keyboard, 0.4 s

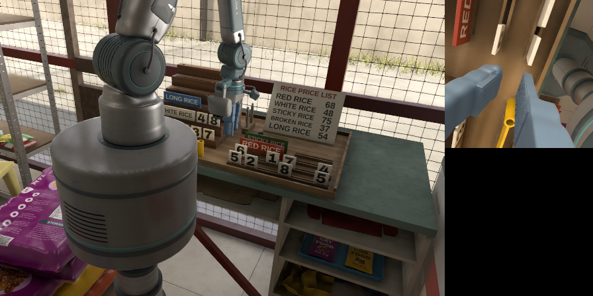R 43 473 1052, -1 100 1, -39 0 -92, 20. Base. Camera 594, 2 45 89, 100 -5 0

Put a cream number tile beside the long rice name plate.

> d17 f31 s25
